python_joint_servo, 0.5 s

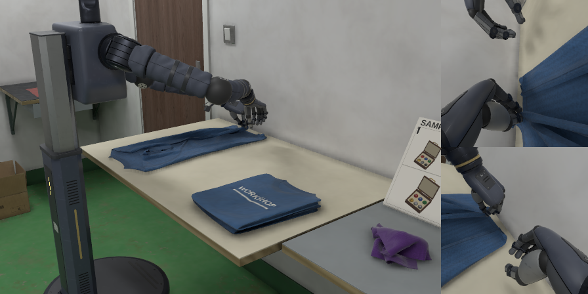R joints 61 42 -77 83 51 -39 26, 656 -179 908, 13 5 -99, 90 41 14, 18, tips 15 30 124, 21 63 125, 4 63 125, -13 64 122, -27 65 109. L joints 56 1 -57 35 71 -28 -63, 734 -21 850, 45 -1 -89, -37 91 -19, 0, tips 15 -37 126, 21 -51 126, 4 -51 126, -13 -47 122, -28 -49 110. Torso joints 764. Base. Camera -626 -1734 1489, 55 77 -32, 81 -59 -2
right.servo_j([1.062, 0.728, -1.337, 1.448, 0.892, -0.673, 0.449])
right.gripper.move(0.018)
right.move_thumb(0.015, 0.030, 0.124)
right.move_index(0.021, 0.063, 0.125)
right.move_middle(0.004, 0.063, 0.125)
right.move_ring(-0.013, 0.064, 0.122)
right.move_little(-0.027, 0.065, 0.109)
left.servo_j([0.973, 0.013, -0.991, 0.608, 1.248, -0.490, -1.100])
left.gripper.move(0.000)
left.move_thumb(0.015, -0.037, 0.126)
left.move_index(0.021, -0.051, 0.126)
left.move_middle(0.004, -0.051, 0.126)
left.move_ring(-0.013, -0.047, 0.122)
left.move_little(-0.028, -0.049, 0.110)
torso.move(0.764)
base.move(0.000, 0.000, 0.000)

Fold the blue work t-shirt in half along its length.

right.move_thumb(0.015, 0.031, 0.124)
right.move_little(-0.028, 0.065, 0.109)
left.servo_j([0.949, -0.048, -0.949, 0.503, 1.312, -0.401, -1.249])
left.move_thumb(0.017, -0.062, 0.116)
left.move_index(0.020, -0.038, 0.121)
left.move_middle(0.005, -0.044, 0.123)
left.move_ring(-0.013, -0.048, 0.122)
left.move_little(-0.028, -0.048, 0.110)
base.move(0.000, 0.000, 0.001)
